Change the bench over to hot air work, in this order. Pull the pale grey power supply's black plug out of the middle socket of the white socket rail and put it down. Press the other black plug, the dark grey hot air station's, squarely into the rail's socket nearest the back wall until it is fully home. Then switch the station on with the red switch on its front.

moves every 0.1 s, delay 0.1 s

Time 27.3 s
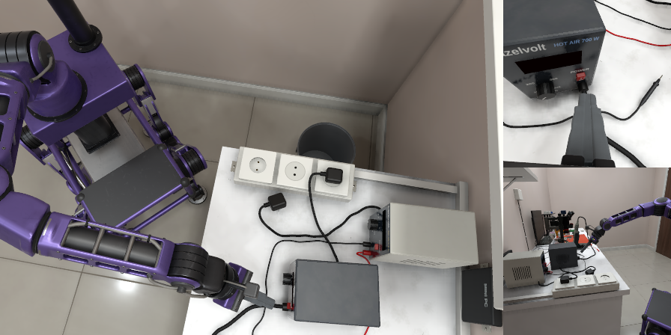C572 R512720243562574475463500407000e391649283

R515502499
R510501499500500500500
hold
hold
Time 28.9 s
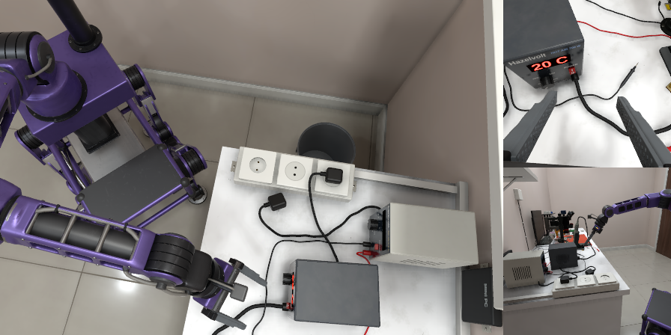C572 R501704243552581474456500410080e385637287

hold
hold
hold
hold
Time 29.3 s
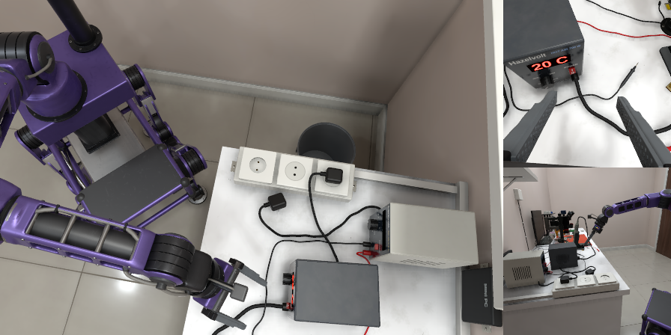C572 R501703243552581474456500410080e385637287

hold
hold
hold
hold
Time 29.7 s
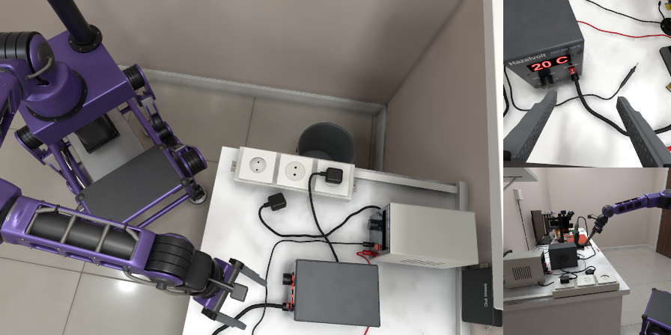C572 R501703243552581474456500410080e385637287

done
